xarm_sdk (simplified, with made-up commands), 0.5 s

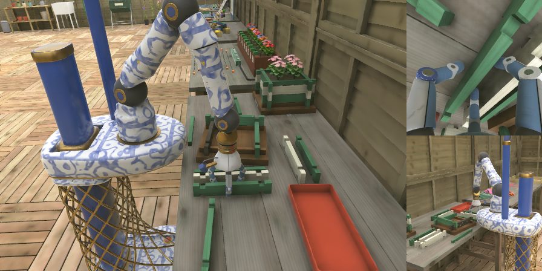R 373 -164 31, 0 0 -100, 0 100 0, 61, tips 0 -29 147, 38 22 147, -38 22 146. Base. Camera 321 -915 661, -2 87 -49, 100 0 -5
arm.set_servo_cartesian([372.9, -164.4, 31.1, -179.8, -0.1, -179.9])
arm.set_gripper_position(367)
arm.move_thumb(0.0, -28.5, 146.8)
arm.move_index(37.7, 22.3, 146.7)
arm.move_middle(-37.7, 22.2, 146.5)
base.move(0.0, 0.0, 0.0)

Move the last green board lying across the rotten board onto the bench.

arm.set_servo_cartesian([373.3, -161.5, 52.6, -179.8, -0.1, -179.9])
arm.set_gripper_position(377)
arm.move_thumb(0.0, -29.0, 146.8)
arm.move_index(38.7, 22.7, 146.5)
arm.move_middle(-38.6, 22.4, 146.6)
base.move(-0.1, 0.0, 0.0)
